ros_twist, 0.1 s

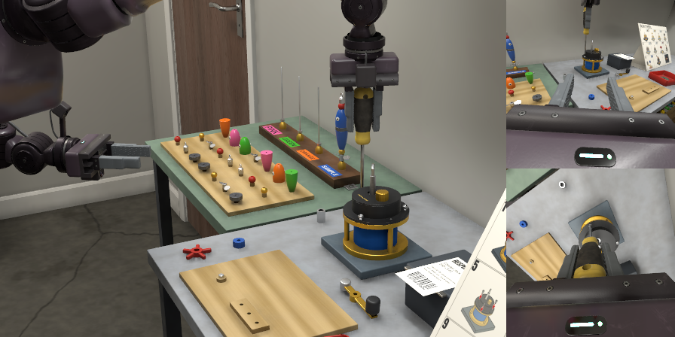R 518 -415 230, 0 0 -100, 65 -76 0, 33. L 296 -77 162, 50 -87 1, -87 -50 0, 49. Base. Camera -629 -1207 693, 69 63 -36, 67 -75 -4

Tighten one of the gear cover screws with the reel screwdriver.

right_twist: {linear: {x: -0.003, y: 0.003, z: -0.010}, angular: {x: 0.00, y: 0.01, z: -1.95}}
right_gripper: {position: 0.000}
left_twist: {linear: {x: 0.000, y: 0.000, z: 0.000}, angular: {x: 0.00, y: 0.00, z: 0.00}}
left_gripper: {position: 0.049}
cmd_vel: {linear: {x: 0.000, y: 0.000}, angular: {z: 0.00}}
